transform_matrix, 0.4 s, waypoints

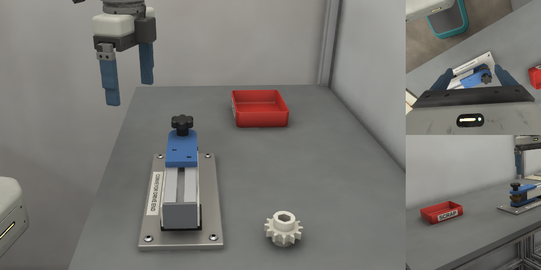R 382 224 173, 0 0 -100, 17 98 0, 99. Camera 627 -390 397, -18 88 -43, 98 20 -1
matrix: -0.985 0.175 0.000 0.382 0.175 0.985 0.000 0.224 -0.001 0.000 -1.000 0.173; gripper: 0.099

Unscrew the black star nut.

matrix: -0.602 0.798 0.006 0.437 0.798 0.602 -0.001 0.243 -0.004 0.004 -1.000 0.164; gripper: 0.056
